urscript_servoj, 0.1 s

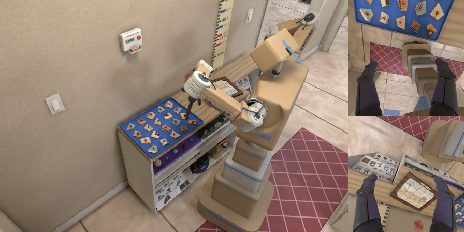R joints 20 133 -33 135 -56 22 26, 189 -519 248, -1 0 -100, -12 99 0, 126, tips 0 -74 146, 0 74 147. L joints 126 23 -112 112 -70 26 -93, 372 165 276, 1 0 -100, 0 -100 0, 126, tips 0 75 146, 0 -74 147. Torso joints 510. Base. Camera -104 1129 1286, 38 -60 -70, -84 -54 1
servoj([0.3548, 2.3221, -0.5713, 2.3512, -0.9690, 0.3869, 0.4452]) # right
rq_move(0) # right
set_thumb([0.000, -0.074, 0.146]) # right
set_index([0.000, 0.074, 0.147]) # right
servoj([2.2048, 0.4033, -1.9548, 1.9474, -1.2225, 0.4584, -1.6209]) # left
rq_move(0) # left
set_thumb([0.000, 0.075, 0.146]) # left
set_index([0.000, -0.074, 0.147]) # left
set_torso([0.510])
set_base([0.000, 0.000, 0.0000])

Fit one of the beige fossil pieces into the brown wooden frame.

servoj([0.3518, 2.3226, -0.5647, 2.3551, -0.9700, 0.3867, 0.4522]) # right
servoj([2.2039, 0.4075, -1.9571, 1.9471, -1.2218, 0.4577, -1.6255]) # left
set_base([0.001, 0.003, 0.0159])
